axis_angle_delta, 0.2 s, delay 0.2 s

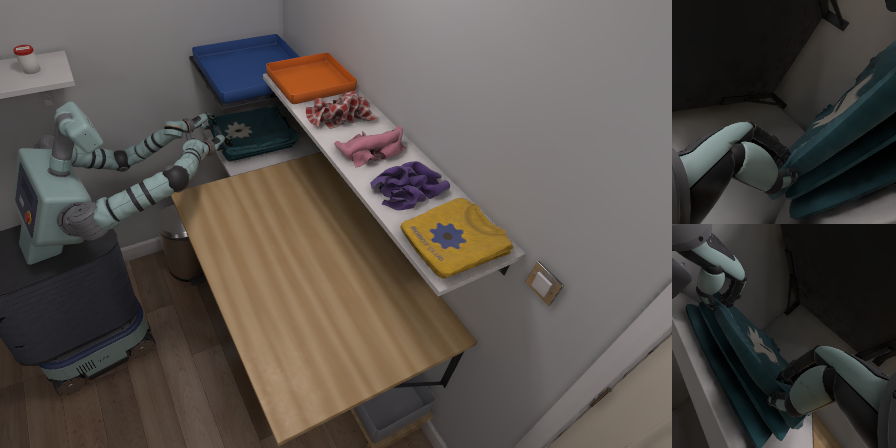R 787 16 59, 54 16 -83, 79 24 56, 5, tips 13 30 104, 17 48 105, 3 49 105. L 815 192 61, 68 14 -72, -70 -14 -70, 5, tips 12 -31 103, 17 -48 105, 4 -49 104. Base. Camera 86 -1536 1330, 46 52 -72, 79 -61 7

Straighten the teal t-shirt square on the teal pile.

right position: -0.2 0.2 0.4; rotation: -0.09 0.99 0.14 0.1; gripper: 8.1; thumb: -0.1 -4.0 -0.1; index: 0.0 4.0 -0.1; middle: 0.0 3.9 0.0
left position: -0.2 0.1 0.4; gripper: 8.1; thumb: 0.1 4.0 0.0; index: 0.0 -4.1 0.0; middle: 0.0 -3.9 0.1
base: 0.0 0.0 0.0
